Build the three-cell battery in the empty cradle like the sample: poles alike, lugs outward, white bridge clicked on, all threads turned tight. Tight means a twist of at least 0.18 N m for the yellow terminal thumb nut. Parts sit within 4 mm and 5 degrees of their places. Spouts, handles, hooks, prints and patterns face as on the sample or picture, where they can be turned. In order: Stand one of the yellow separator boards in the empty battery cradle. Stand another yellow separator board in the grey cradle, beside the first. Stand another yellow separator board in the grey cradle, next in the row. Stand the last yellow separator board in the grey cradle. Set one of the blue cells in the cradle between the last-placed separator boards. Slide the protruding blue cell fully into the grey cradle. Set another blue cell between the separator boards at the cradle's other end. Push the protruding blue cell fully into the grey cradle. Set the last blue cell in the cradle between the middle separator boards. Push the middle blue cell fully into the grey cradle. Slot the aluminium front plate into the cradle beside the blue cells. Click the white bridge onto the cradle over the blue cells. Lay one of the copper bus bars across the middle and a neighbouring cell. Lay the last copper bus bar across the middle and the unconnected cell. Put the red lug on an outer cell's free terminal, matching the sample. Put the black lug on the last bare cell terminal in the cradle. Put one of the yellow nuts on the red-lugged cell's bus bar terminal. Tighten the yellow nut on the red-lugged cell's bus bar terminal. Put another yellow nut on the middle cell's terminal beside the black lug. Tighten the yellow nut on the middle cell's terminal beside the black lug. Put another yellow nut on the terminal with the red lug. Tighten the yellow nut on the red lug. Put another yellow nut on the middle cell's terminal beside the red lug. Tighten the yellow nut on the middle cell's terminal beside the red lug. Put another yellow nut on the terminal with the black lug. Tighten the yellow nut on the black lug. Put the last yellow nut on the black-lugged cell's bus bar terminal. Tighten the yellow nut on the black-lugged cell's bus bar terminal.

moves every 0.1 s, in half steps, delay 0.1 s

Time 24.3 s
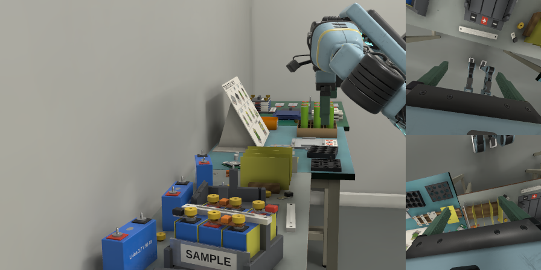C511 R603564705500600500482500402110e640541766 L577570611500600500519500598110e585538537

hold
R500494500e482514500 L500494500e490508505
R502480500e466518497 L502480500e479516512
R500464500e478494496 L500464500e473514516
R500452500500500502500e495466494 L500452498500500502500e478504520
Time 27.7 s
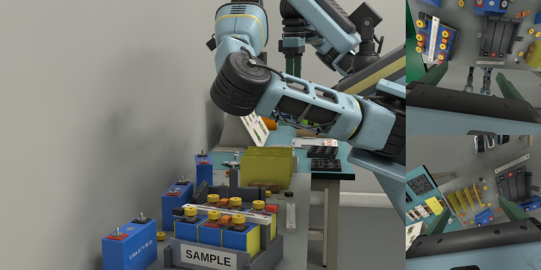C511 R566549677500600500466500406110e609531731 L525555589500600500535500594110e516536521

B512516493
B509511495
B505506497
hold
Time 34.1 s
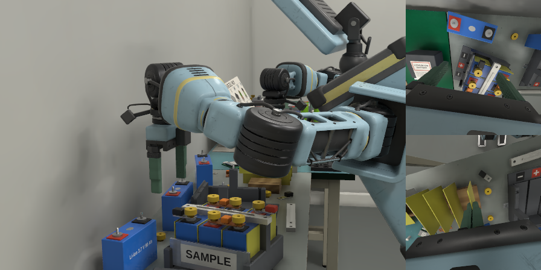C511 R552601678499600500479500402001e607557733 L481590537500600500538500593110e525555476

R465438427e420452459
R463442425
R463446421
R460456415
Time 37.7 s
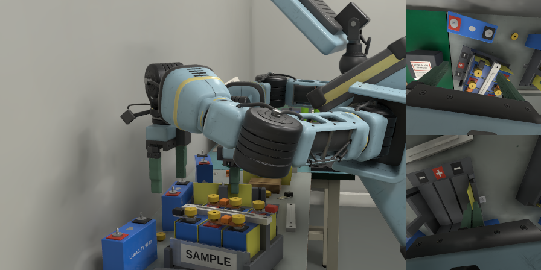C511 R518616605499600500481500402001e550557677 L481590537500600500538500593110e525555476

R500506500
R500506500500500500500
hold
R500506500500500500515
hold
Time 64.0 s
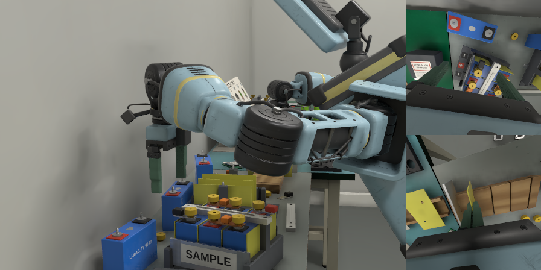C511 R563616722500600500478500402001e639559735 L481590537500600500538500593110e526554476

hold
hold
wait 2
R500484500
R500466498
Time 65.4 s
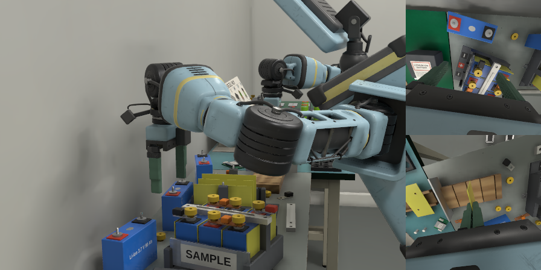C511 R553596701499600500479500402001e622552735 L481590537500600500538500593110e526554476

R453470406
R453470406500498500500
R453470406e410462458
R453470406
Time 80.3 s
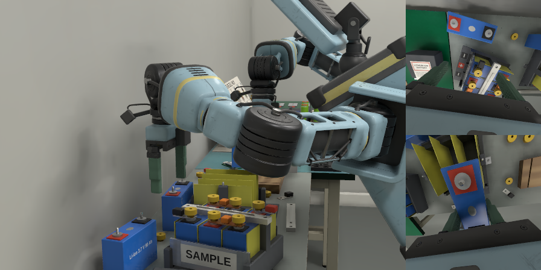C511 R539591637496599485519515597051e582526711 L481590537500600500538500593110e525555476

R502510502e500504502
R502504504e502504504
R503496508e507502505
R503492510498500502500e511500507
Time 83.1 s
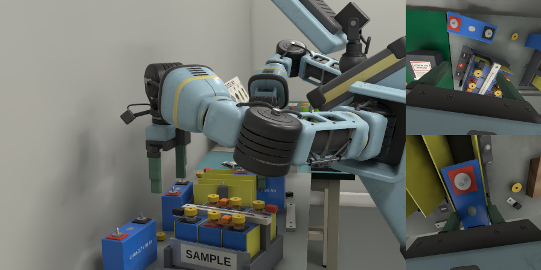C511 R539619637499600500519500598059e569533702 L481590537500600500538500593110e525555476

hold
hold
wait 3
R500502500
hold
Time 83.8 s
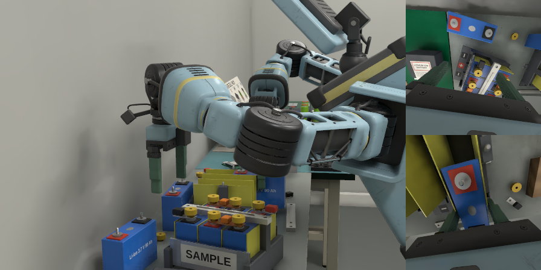C511 R539619637499600500519500598061e569533702 L481590537500600500538500593110e525555476

hold
hold
R512502499
R526502496
R545504492e506486499
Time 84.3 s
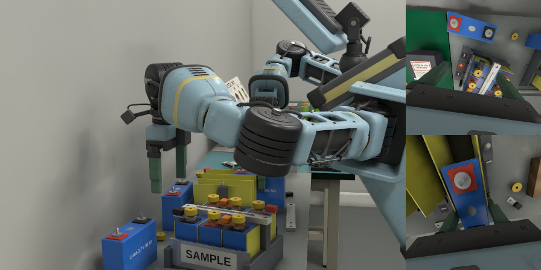C511 R540619637499600500519500598061e569534702 L481590537500600500538500593110e525555476

R559504489
R563506486502500500500
R559504487
R545504490
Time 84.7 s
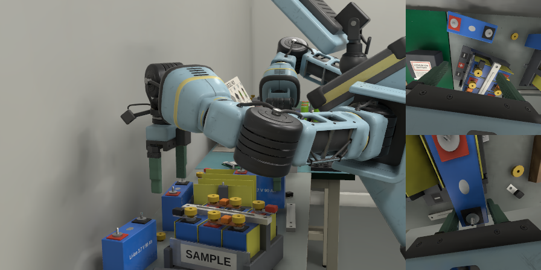C511 R551620634499600500519500598061e570531702 L481590537500600500538500593110e525555476

R532502493
hold
R504500500
hold
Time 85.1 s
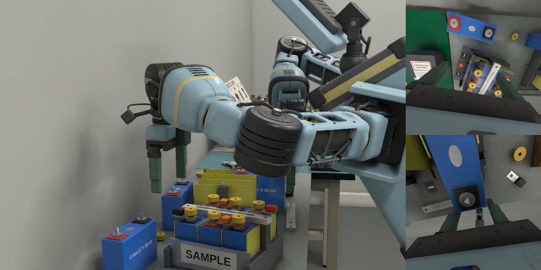C511 R558621633499600501519500598061e569531701 L481590537500600500538500593110e525555476

R500500500500500500460
R500500500500500500460
R500500500500500500460
R500500500500500500472
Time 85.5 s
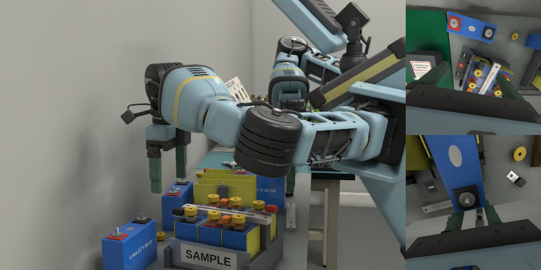C511 R558621633499600501519500598037e569531701 L481590537500600500538500593110e525555476

hold
hold
R492500503
R478500504
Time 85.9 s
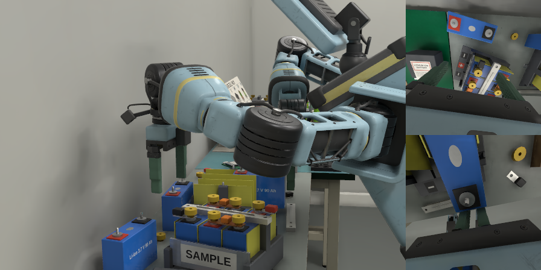C511 R558621633499600501519500598016e569531701 L481590537500600500538500593110e525555476

R465500507
R451500510e500502502
R443500513
R441500511
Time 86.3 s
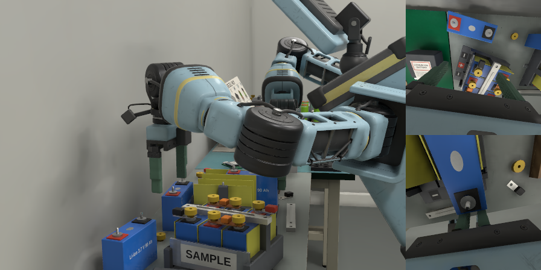C511 R551621634499600501519499598016e569532701 L481590537500600500538500593110e525555476

R447500511
R455500508
R465502507
R472502507
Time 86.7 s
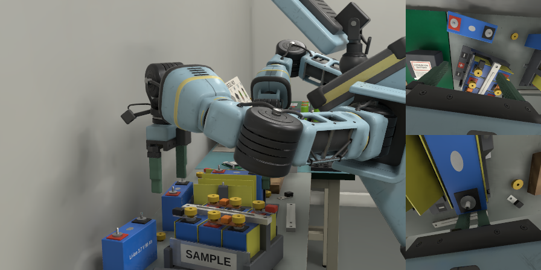C511 R541621636499600501519499598016e568534701 L481590537500600500538500593110e525555476

R480500504
hold
hold
R506494497 L496502500500494500464
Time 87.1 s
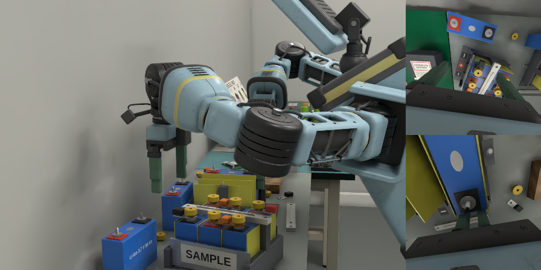C511 R538621637499600501519499598016e568534701 L481590537500600500538500593110e525555476

R516482497 L494504501500488500500
R516454497e518466504 L490508503500480500500
R508428503 L488510503500474500500
R506420524 L486512503500468500500
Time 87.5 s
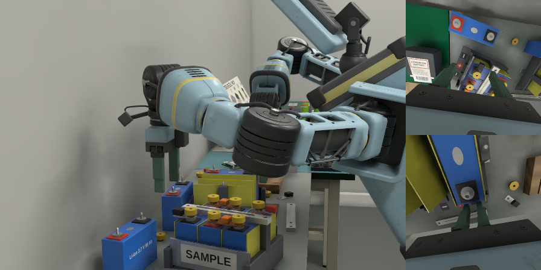C511 R540614637499600501520500598016e570531702 L479591537500600500527500596074e525555476

R510430549 L484514503500464500500
R513452577 L482512504500464500500
R517472595e575524576 L482512504500464500500
R519484603e581536577 L482512506500462500500
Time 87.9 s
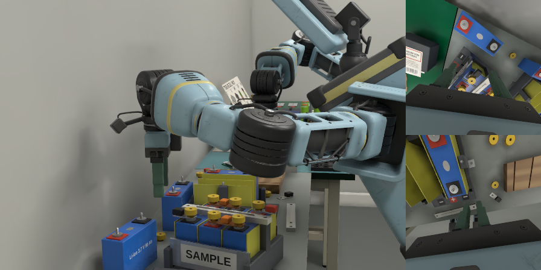C511 R542601649499600501520500598016e581526710 L476594537500600500502500600074e523556478

R520486605 L482514506500462500500
R518486605500500500500 L482514502500464500500
R517486603e581542549 L484514501500464500500e495494507
R517486603 L484512503500464500500
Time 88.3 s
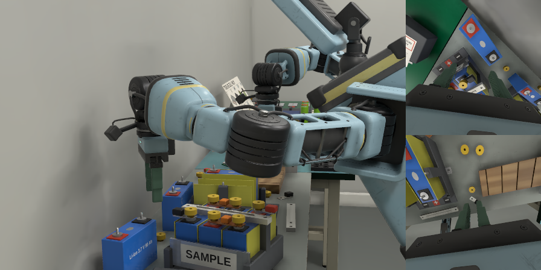C511 R546597672499600500520500598016e599533725 L472597538500600500474500597074e522556479

R518484605 L482512506500464500500
R517484603 L482514504500462500500
R517484603 L482514504500462500500
R517484603 L482512504500464500500
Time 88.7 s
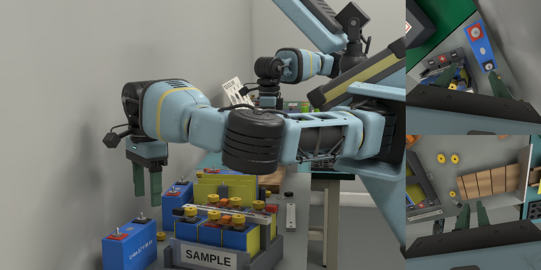C511 R550594694499600500520500598016e616541732 L469599539500600500448500585074e520556481

R515484601 L482512504500464500500
R514486593e543510504 L482512504500462500500
R513490581 L484514503500462500500
R509492559 L484514503500464500500
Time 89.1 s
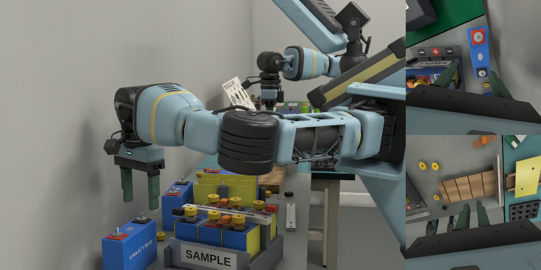C511 R554591715499600500520500598016e628545734 L465602540501600500427500568074e518557484

R505494538 L482514504500464500500
L482512504500468500500
R500500504 L486510501498472500500
L492506501498480502500
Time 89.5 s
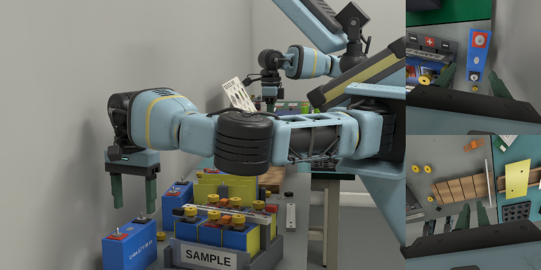C511 R555590722499600500520500598016e631547735 L461605541501600500412501547074e516558486

L496504502500488500500e496494504
L498502500500494500500
L498500500
hold
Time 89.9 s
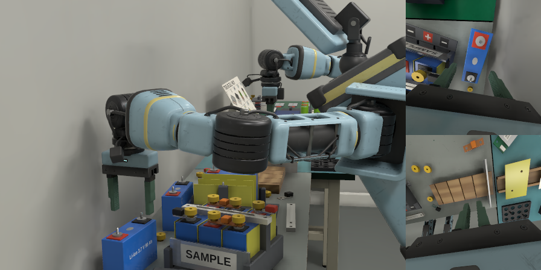C511 R555590722500600500520500598016e631547735 L460606541500600499408501540074e516557487

hold
hold
L500514500
L498528500502498500500
L498542500
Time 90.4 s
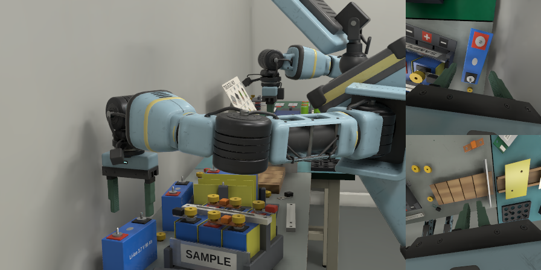C511 R555590722500600500520500598016e631547735 L460608541500600499408500540074e516557487

L498550500
L500554502
L500550502
L498540500
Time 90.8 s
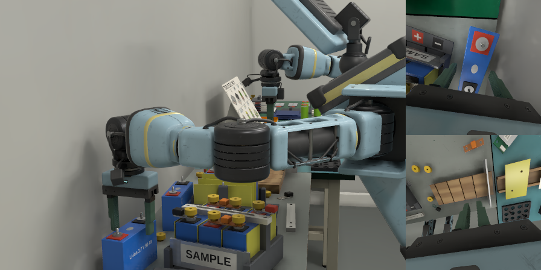C511 R555590722500600500520500598016e631547735 L460618541500600500408500539074e516561487

L500528500
L500516500
hold
hold
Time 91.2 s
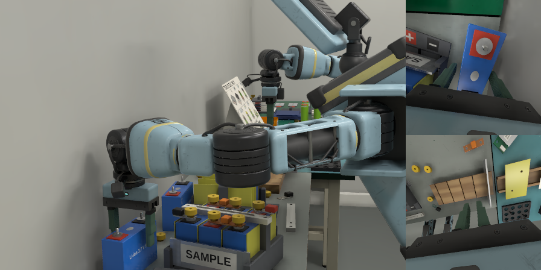C511 R555590722500600500520500598016e631547735 L460624541500600500408500539074e515564487

L500498500500500500460
L500498500500500500460
L500500500500500500460
L500500500500500500460
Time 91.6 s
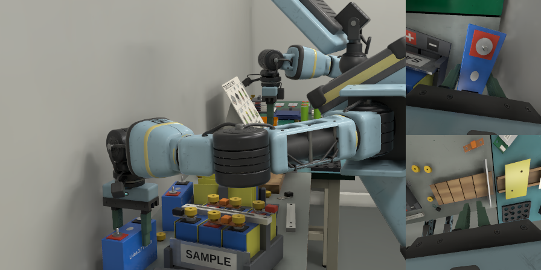C511 R555590722500600500520500598016e631547735 L460623541500600500408500539051e515564487

L498500500500500500490
L500500500500500500490
L500500500500500500490
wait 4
L498486500
L498466500
L500434500e502472498
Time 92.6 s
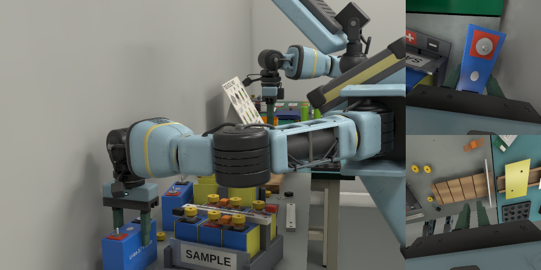C511 R555590722500600500520500598016e631547735 L460623541501600500408501539051e516564487

L500406502
L502382502
L502378502
L502378504500502502500
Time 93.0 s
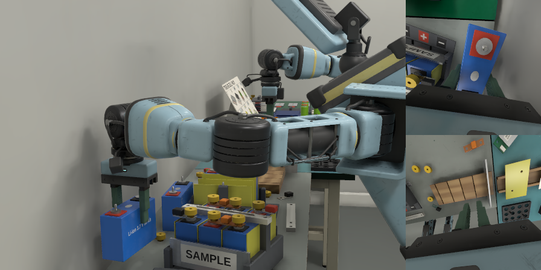C511 R555590722500600500520500598016e631547735 L460607541501600500408501539051e516558487

L511390511500506502500e497458512
L533418533500518504500
L557452553500530504500
L568478564502536504500
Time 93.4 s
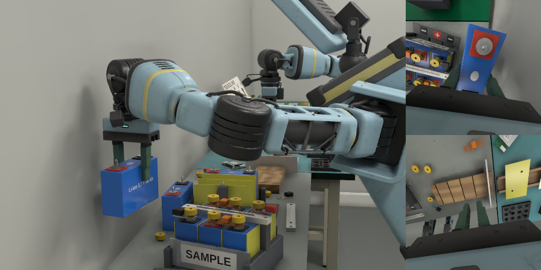C511 R554590722500600500520500598016e631547735 L463586544500600501410499544051e515551489

L568486564502536504500
L568490564502538504500
L570490566502538504500e493490513
L570488566502538504500e491490515
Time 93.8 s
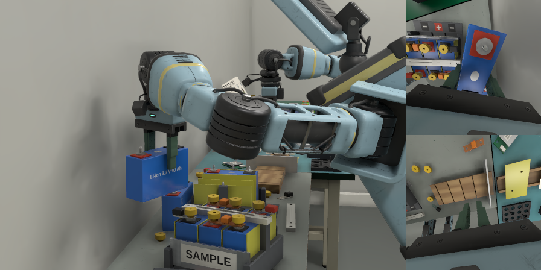C511 R555590722500600500520500598016e631547735 L477584557498600503426496567051e514550490

L570488564502536504500e486490525
L570488566502536504500e485488530
L570488566504536504500e483490534
L570488566504536502500e481490538
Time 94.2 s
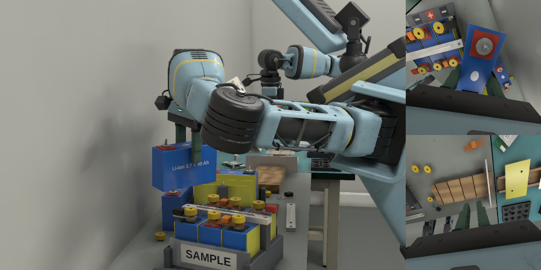C511 R555590722500600500520500598016e631547735 L492584571497600506447493584051e512548495

L568488566504538502500e480488544
L568490564504538504500e482482548
L570490564504536504500e483482552
L570488564504536502500e481486560
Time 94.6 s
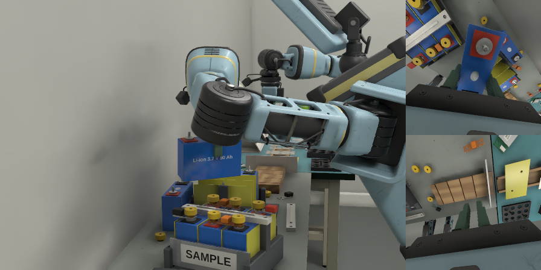C511 R555590722500600500520500598016e631547735 L507583585498599510472490596051e507546504

L570488566504536502500e482488564
L570494566504536502500e484488568
L570502562504536500500e486494570
L561516555504532500500e488506563
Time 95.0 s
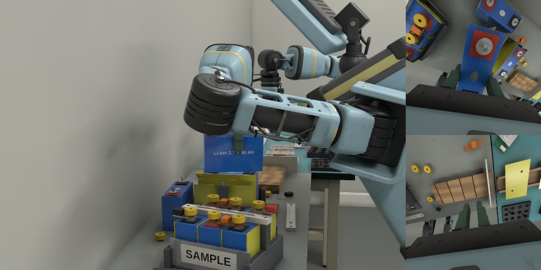C511 R555590722500600500520500598016e631547735 L522583599500599513499487599051e504544518

L548530546504526502500e491512555
L533532531504518500500e493516533
L518520516502510500500e498508520
L507506505e499502508
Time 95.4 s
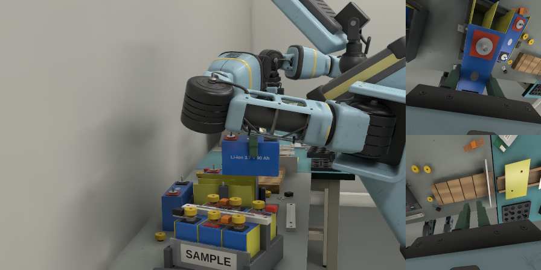C511 R555590722500600500520500598016e631547735 L533590609504599515519484597051e501547530

L502496502
L500492500
hold
L500492498502500502500
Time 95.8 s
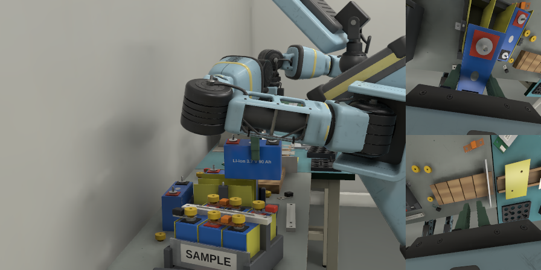C511 R555590722500600500520500598016e631546735 L534592610504599515520485597051e501548531

hold
L500490500
L500492500
L502498500
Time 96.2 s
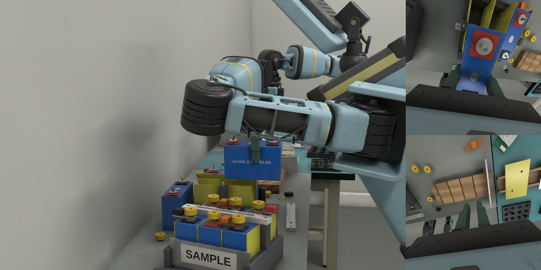C511 R555590722500600500520500598016e631546735 L534592610504599515520484597051e501548531

L504506498
L504510498
L504510496
L501504494
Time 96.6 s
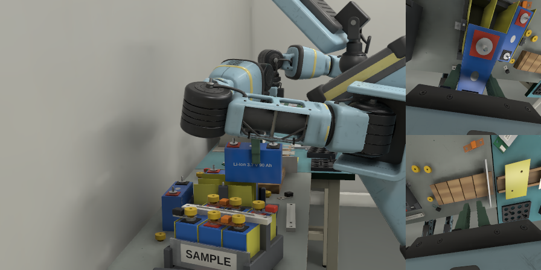C511 R555590722500600500520500598016e631546735 L535594610503599516520484597051e501549531

L499498492
L499492490
L499492490
L502492496496500502500
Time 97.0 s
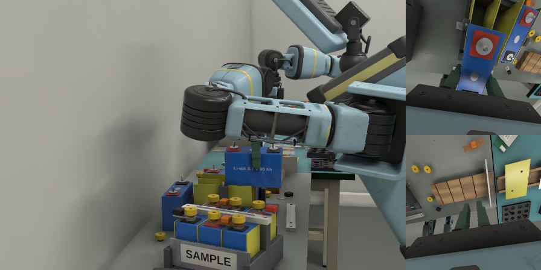C511 R555590722500600500520500598016e631546735 L535596608503599515520484597051e501551529

L502494502490500503500
L503496506486498503500
L501496508484498503500
L503500508484500505500
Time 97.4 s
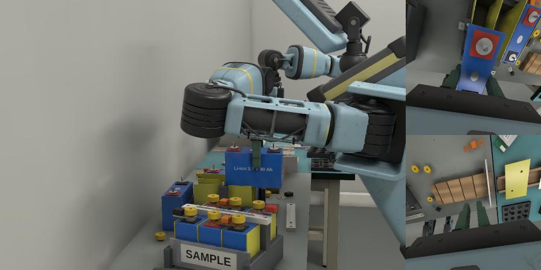C511 R555590722500600500520500598016e631546735 L535597609502600510520490597051e501549533

L503504508486500505500
L503512506e502496520
L500520504e501502508
L500532502500500500500
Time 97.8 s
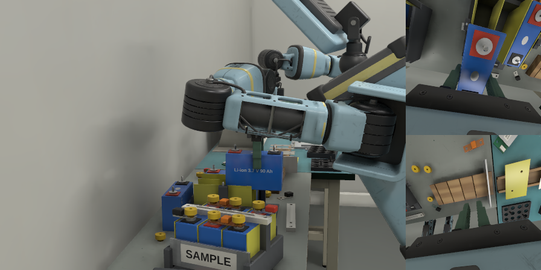C511 R555590722500600500520500598016e631547735 L535600610500600500520500598051e501548540

L500540502
L502548500
L502550500
L500540500
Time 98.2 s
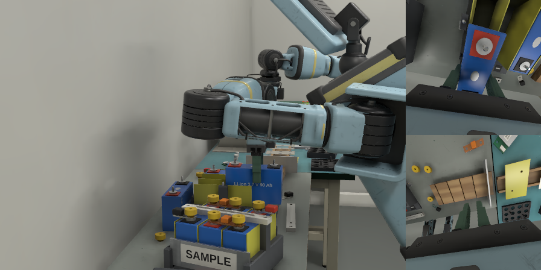C511 R555590722500600500520500598016e631547735 L535610611500600500520500598051e500554541

L500528500
L500518500
L502510500
L502500500
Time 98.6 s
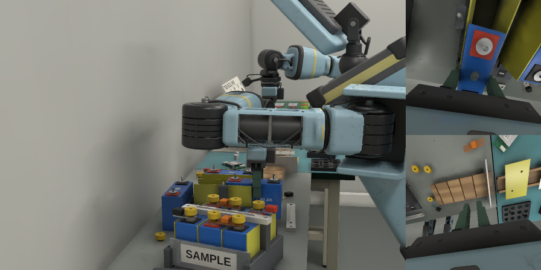C511 R555590722500600500520500598016e631547735 L535619611500600500520500598051e500559541

L500494500
hold
hold
L500500500500500500510
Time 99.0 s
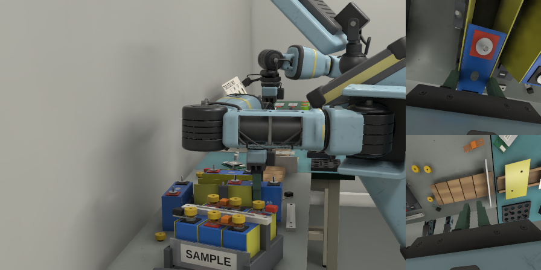C511 R555590722500600500520500598016e631547735 L535620611500600500520500598051e500560541

hold
hold
hold
hold
hold
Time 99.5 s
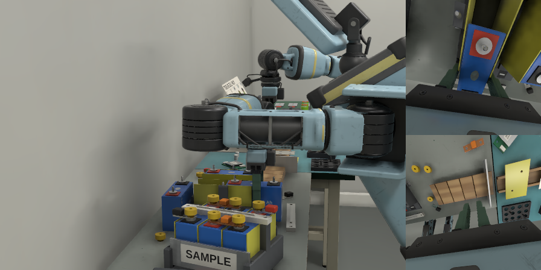C511 R555590722500600500520500598016e631547735 L535620611500600500520500598061e500560541

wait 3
L500502498
hold
L500500500
hold
L502500500
L512500497
